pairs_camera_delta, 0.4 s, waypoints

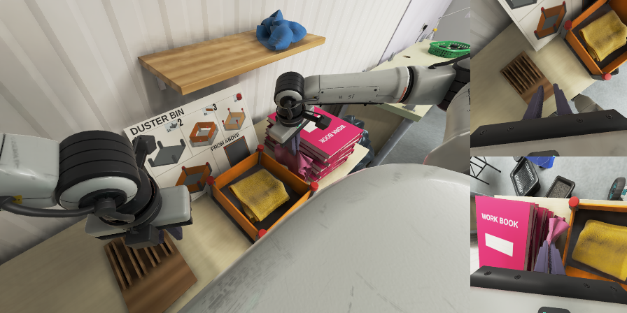R 194 -22 633, 29 47 83, -71 69 -14, 4. L -136 161 393, -3 57 82, 98 -13 13, 26. Base. Head -40 46. Camera 582, 0 -69 -72

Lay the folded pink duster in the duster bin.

R: position x=-101 y=+97 z=-21 rotation rx=+0.3 ry=-0.3 rz=-0.8 grip=-2 | L: position x=+0 y=+0 z=+0 | base forward=+0 left=+0 turn_left=+0.0 | head pan=+0.1 tilt=+0.0
